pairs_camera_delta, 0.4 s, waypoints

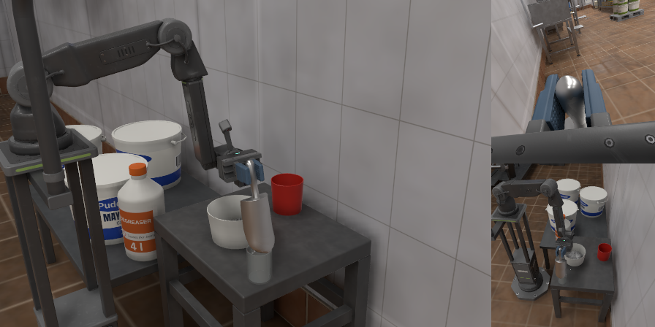R 17 23 1101, 39 23 -89, -91 22 -34, 22. Camera 872, -3 -93 -37

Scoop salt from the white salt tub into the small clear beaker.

position x=-19 y=-5 z=+29 rotation rx=-8.6 ry=+2.4 rz=-5.0 grip=-21
